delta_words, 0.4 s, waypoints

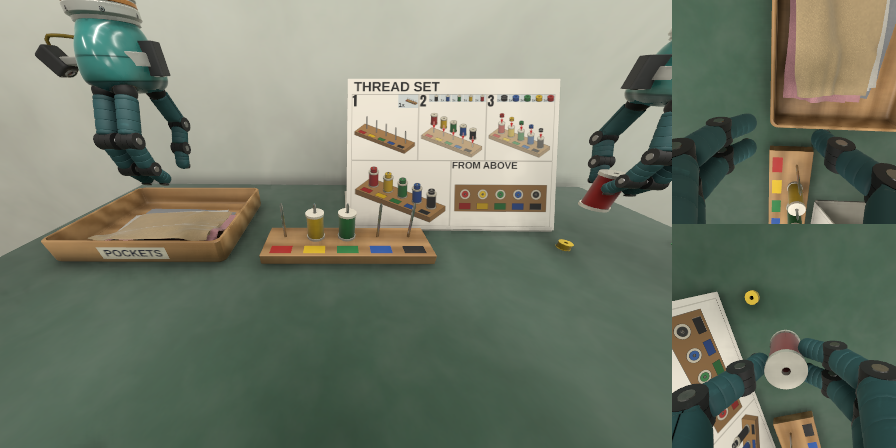R 370 107 287, -1 100 1, -20 1 -98, 23, tips 0 -20 145, 12 20 146, -12 19 147. L -231 95 304, 1 100 0, 1 0 100, 44, tips 0 31 146, 12 -30 146, -12 -30 147. Base. Head 3 32. Camera 257, 0 53 85, 100 0 0

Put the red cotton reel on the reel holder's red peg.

R left 155 up 8 away 23 ccw 9 close 15t500509497i500495498m500492498 L right 0t500500500i500499500m500499500
